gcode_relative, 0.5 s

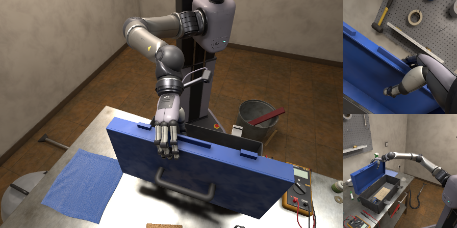R 636 -435 312, 49 2 -87, 69 -61 38, 68, tips 13 -1 104, 18 80 106, 3 80 105, -11 80 103. Camera 858 -530 693, -62 22 -75, 37 93 -3

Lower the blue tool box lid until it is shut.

G91 G1 X-39.2 Y35.4 Z-2.1 A-10.8 B-1.5 C-3.7 S67.8
M100 (index) -1.1 0.2 -0.1
